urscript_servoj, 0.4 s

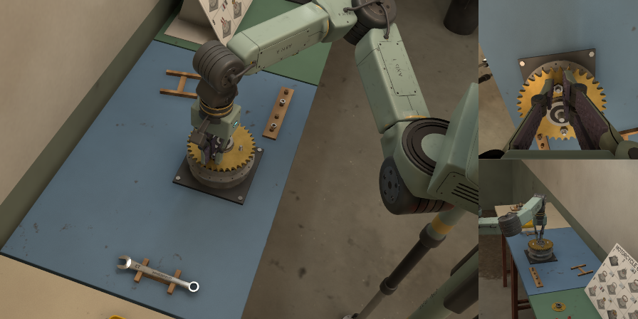R joints 56 108 -78 120 -69 91 -25, 620 55 104, 0 0 -100, 100 2 0, 13. Torso joints 618. Base. Camera 337 621 903, 23 -57 -79, -89 -46 8
servoj([0.9715, 1.8789, -1.3677, 2.0963, -1.1989, 1.5838, -0.4313])
rq_move(228)
set_torso([0.618])
set_base([0.000, 0.000, 0.0000])

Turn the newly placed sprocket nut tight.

servoj([0.9596, 1.7901, -1.3143, 2.1128, -1.2519, 1.6692, -1.0618])
rq_move(198)
